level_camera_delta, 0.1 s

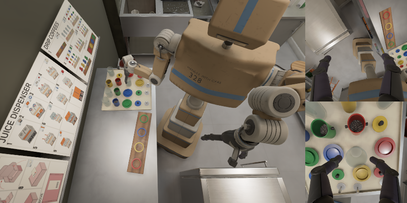R -222 1033 772, -17 99 2, 14 0 99, 71, tips 0 -44 146, 0 43 146. L 270 576 103, 0 100 0, -88 0 47, 126, tips 0 75 146, 0 -74 147. Base. Camera 1134, 0 89 46, 100 0 0

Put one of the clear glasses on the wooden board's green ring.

R500514500500500500499t500500500i500500500 L500500500500500500500 B500500500
